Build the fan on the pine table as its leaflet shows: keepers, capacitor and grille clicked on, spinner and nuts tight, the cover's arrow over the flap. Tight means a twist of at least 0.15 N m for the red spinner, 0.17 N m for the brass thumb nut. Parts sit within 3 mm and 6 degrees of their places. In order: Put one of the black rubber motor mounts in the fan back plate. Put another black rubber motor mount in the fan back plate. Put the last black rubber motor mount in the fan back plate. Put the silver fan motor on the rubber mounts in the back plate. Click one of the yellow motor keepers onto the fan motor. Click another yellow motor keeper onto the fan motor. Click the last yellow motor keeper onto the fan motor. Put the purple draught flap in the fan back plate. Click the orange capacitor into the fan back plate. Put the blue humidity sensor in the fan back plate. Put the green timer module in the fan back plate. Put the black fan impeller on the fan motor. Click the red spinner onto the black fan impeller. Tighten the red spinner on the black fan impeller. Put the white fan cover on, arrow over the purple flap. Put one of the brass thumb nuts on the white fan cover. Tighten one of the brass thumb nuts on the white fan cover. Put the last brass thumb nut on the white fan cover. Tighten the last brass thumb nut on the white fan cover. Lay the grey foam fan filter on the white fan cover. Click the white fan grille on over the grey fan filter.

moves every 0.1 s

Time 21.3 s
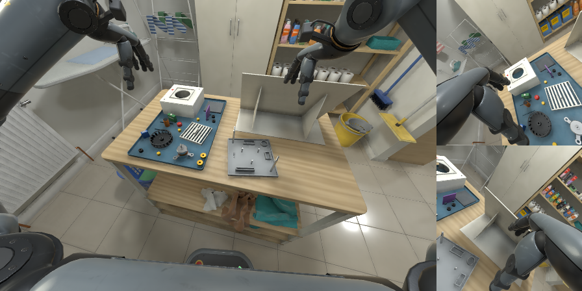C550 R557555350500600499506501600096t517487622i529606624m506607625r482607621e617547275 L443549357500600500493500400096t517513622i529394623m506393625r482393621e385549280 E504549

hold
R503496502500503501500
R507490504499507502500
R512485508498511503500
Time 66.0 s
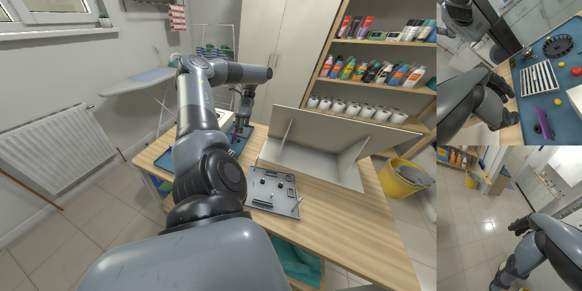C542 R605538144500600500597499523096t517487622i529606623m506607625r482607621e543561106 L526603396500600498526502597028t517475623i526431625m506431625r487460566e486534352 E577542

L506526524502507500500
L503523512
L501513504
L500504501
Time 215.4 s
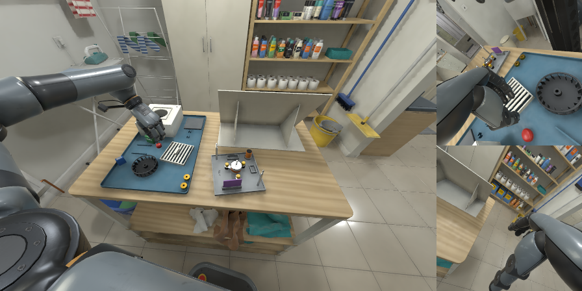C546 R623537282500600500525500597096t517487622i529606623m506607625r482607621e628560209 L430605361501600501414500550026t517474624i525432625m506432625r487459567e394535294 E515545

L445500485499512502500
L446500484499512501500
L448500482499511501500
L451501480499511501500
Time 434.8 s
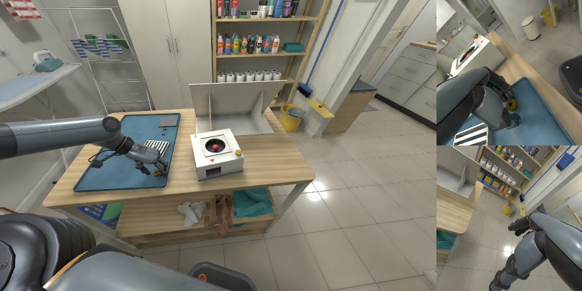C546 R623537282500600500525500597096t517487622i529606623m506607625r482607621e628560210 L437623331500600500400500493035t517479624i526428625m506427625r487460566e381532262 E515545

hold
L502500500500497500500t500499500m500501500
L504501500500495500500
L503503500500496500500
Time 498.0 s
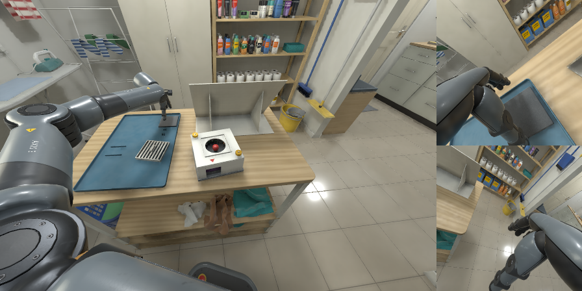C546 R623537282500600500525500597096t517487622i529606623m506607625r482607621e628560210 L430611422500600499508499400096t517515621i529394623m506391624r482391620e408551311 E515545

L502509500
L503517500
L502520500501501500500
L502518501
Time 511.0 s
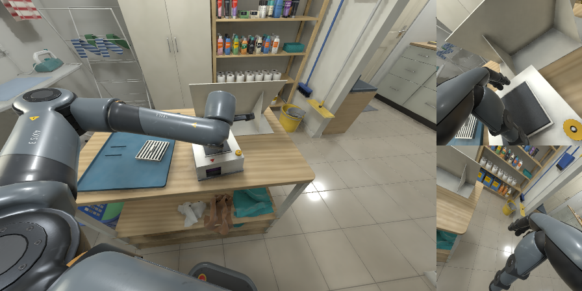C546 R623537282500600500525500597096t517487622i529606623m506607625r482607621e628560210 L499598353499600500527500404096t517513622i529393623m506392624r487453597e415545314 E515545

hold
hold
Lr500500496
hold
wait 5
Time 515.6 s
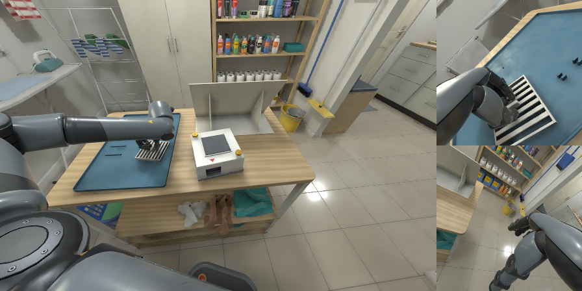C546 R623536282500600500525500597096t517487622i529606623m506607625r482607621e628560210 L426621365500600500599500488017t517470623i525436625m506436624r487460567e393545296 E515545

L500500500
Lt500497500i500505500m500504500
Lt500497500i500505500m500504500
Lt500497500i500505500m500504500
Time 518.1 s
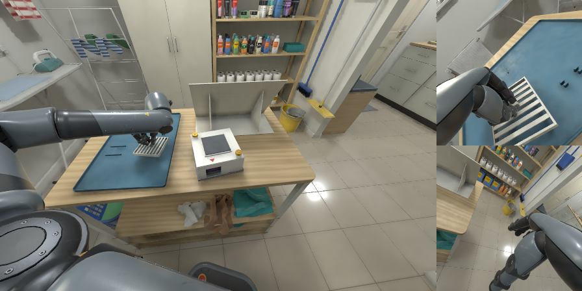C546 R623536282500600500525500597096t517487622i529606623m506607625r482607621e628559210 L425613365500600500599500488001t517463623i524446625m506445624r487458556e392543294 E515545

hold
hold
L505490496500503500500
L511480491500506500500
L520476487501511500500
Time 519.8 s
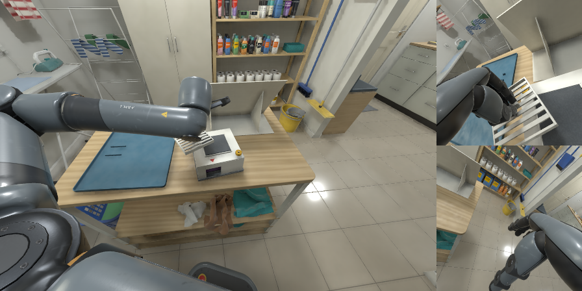C546 R623537282500600500525500597096t517487622i529606623m506607625r482607621e628560210 L480588350501600503554502416001t517463623i524446625m506445624r487458556e403539305 E515545

L541496504501518500500
L538504506501518500500
L532512507501516500500
L520517506501510499500
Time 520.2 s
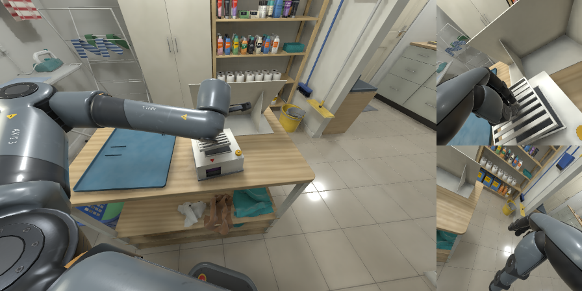C546 R623537282500600500525500597096t517487622i529606623m506607625r482607621e628560210 L496589353501600504530504405001t517463623i524446625m506445624r487458556e412541312 E515545

L509518503501505499500
L502512501
L500504500
hold
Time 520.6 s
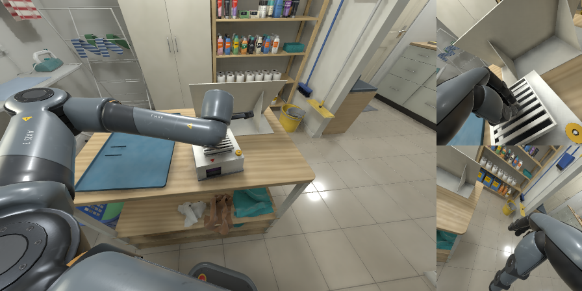C546 R623537282500600500525500597096t517487622i529606623m506607625r482607621e628560210 L499595354502600505526504404001t517463623i524446625m506445624r487458556e413544313 E515545

hold
L499504500500501499500
L499508500
L499508500
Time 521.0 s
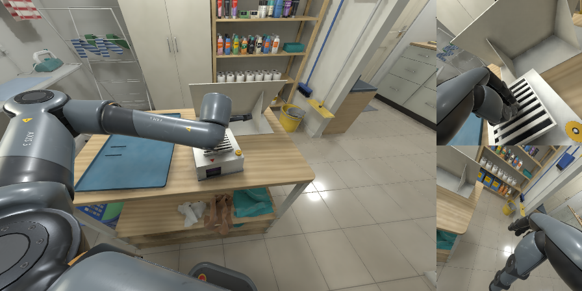C546 R623537282500600500525500597096t517487622i529606623m506607625r482607621e628560210 L499597354503600505525504403001t517463623i524446625m506445624r487458556e412545313 E515545

L500506500501500499500
L500504500
L500504500500500500500
hold
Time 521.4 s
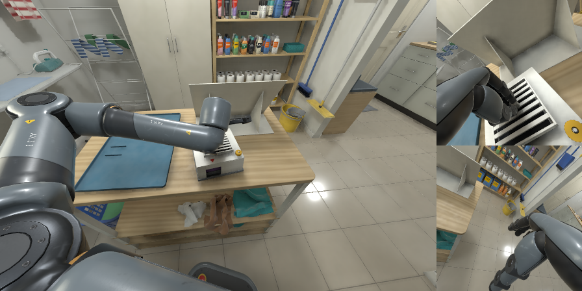C546 R623537282500600500525500597096t517487622i529606623m506607625r482607621e628560210 L499599354504600505525504403001t517463623i524446625m506445624r487458556e412546313 E515545

hold
hold
L500502500
L500504500
L500504500
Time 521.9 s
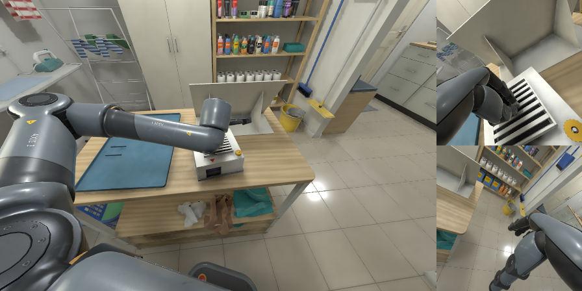C546 R623537282500600500525500597096t517487622i529606623m506607625r482607621e628560210 L499599354504600506525505403001t517463623i524446625m506445624r487458556e412546313 E515545

L500505500
L500505501
hold
Lt505476490m500509496r500499500
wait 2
L500502501
L500500501
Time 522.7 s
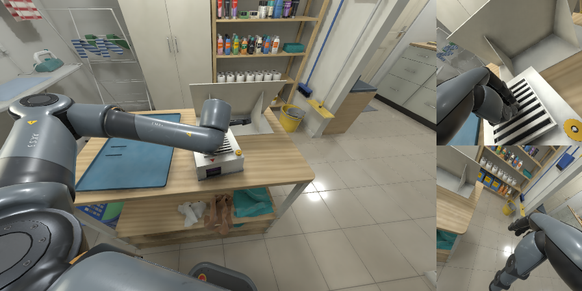C546 R623537282500600500525500597096t517487622i529606623m506607625r482607621e628560210 L499600354504600506525505403001t517463623i524446625m506446624r486457556e412547313 E515545

L500499501e501496500
L500498500e500496500
Le501498500
hold
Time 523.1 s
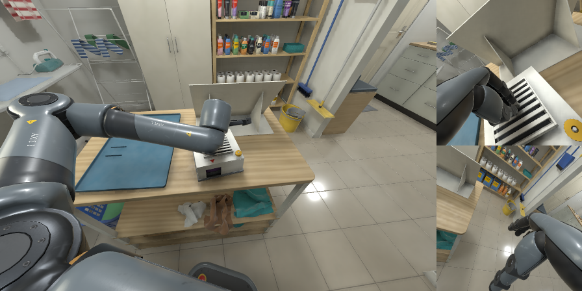C546 R623537282500600500525500597096t517487622i529606623m506607625r482607621e628560210 L499600354503600505525504403001t517464623i524446625m506445624r486457556e412546313 E515545

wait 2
L500500501t503481493i499511496m500507497
Lt501494498i500504499m500503499
Lt500501500i500499500m500499500
Lt500501500i500499500m500499500
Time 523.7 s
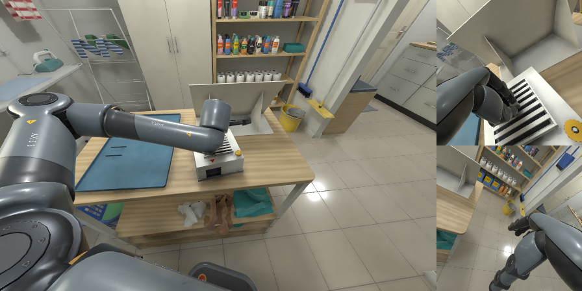C546 R623537282500600500525500597096t517487622i529606623m506607625r482607621e628560210 L499600354503600506525505403004t517466623i524445625m506445624r486457556e412546313 E515545

Lt500501500i500498500m500498500
Lt500501500i500497500m500497500
Lt501505500i501493500m500493500r500501502
Lt501508500i501491500m500492500r500501505
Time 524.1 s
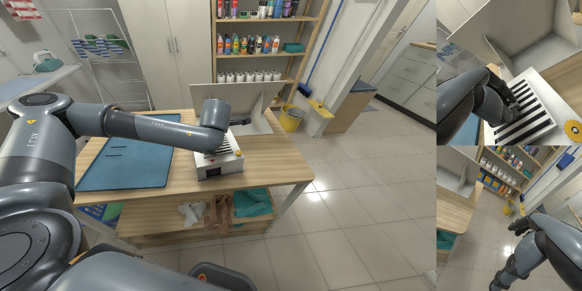C546 R623537282500600500525500597096t517487622i529606623m506607625r482607621e628560210 L499600354504600506525505403012t517469624i525440625m506440624r487458557e412546313 E515545

Lt500506500r500503507
Lt500501500r500502507
L500498499r500501505
L500487499r500500503
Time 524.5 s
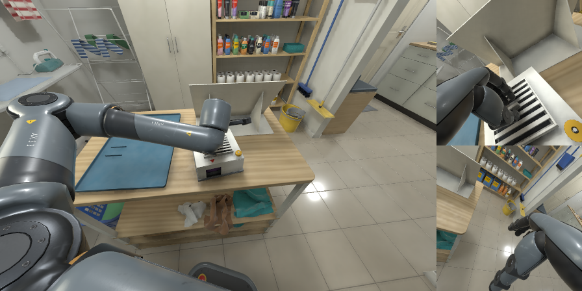C546 R623537282500600500525500597096t517487622i529606623m506607625r482607621e628560210 L499599354503600505525504403020t517472624i525435625m506435624r487460565e412546313 E515545

L500474499t500502500i500498500m500497500
L499464499t500508500i501492500m500492500r500500501
L496459497499502500500t500513500i501487500m500486500
L485461489499509501500t500517500i502483500m500483500e480478481
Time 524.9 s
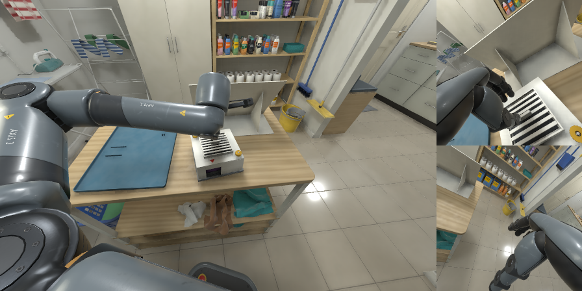C546 R623537282500600500525500597096t517487622i529606623m506607625r482607621e628560210 L497583353504600505522504403039t517481624i526425625m506425625r487460566e411540311 E515545

L476468482498514502500m500487500
L478478483498511502500
L486488489499507501500
L491493494499506501500
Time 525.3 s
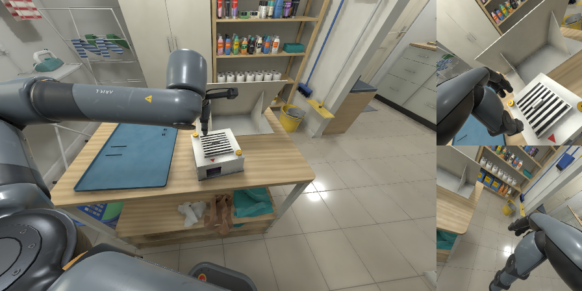C546 R623536282500600500525500597096t517487622i529606623m506607625r482607621e628560210 L489574347502600503507503400059t517491624i527416625m506415624r487460566e401533301 E515545

L493494495499505501500t500501500
L492494494499505501500
L492494493499505501500e492515496
L491493492499505501500e494540505
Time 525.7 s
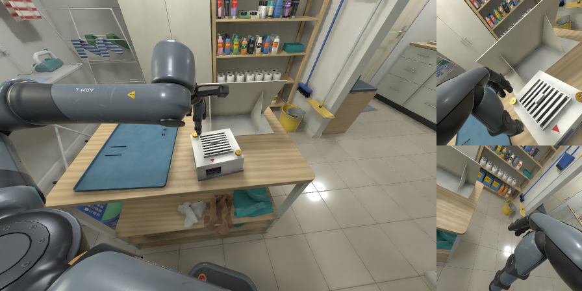C546 R623537282500600500525500597096t517487622i529606623m506607625r482607621e628560210 L486571344501600501499501400060t517492624i527416625m506415624r487460566e396534297 E515545

L490494493499506501500e497557509
L488493494499506501500e506565511
L490495496e507549508
Le505521504
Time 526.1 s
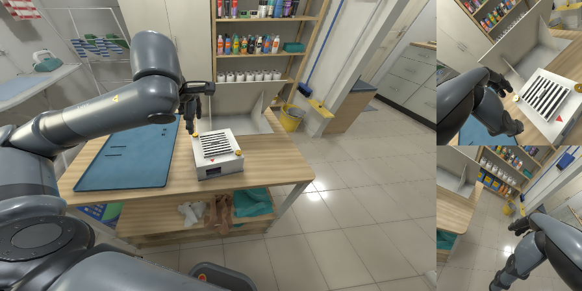C546 R623537282500600500525500597096t517487622i529606623m506607625r482607621e628560210 L482569341501600501493501400060t517492624i527416625m506415624r487460566e397558300 E515545

L499500499
R500500500
R500500500
hold
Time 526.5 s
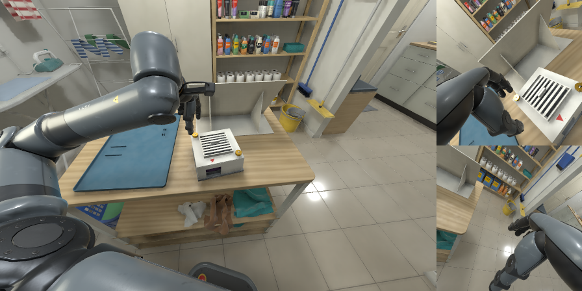C546 R623537282500600500525500597096t517487622i529606623m506607625r482607621e628560210 L481569341500600500493501400060t517492624i527416625m506415624r487460566e397559300 E515545

hold
hold
hold
hold
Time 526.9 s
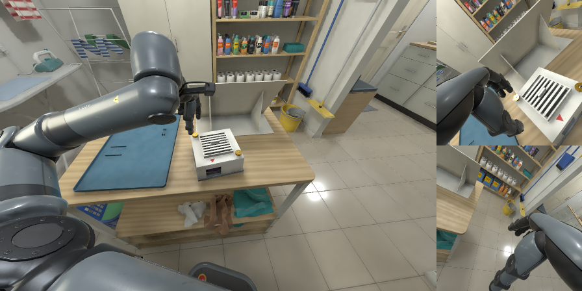C546 R623537282500600500525500597096t517487622i529606623m506607625r482607621e628560210 L481569341500600500493500400060t517492624i527416625m506415624r487460566e397559300 E515545

hold
hold
hold
hold
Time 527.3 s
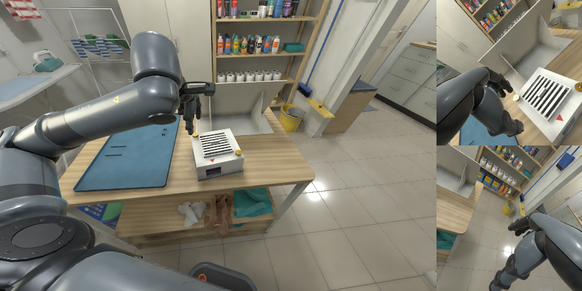C546 R623537282500600500525500597096t517487622i529606623m506607625r482607621e628560210 L481569341500600500493500400060t517492624i527416625m506415624r487460566e397559300 E515545

done
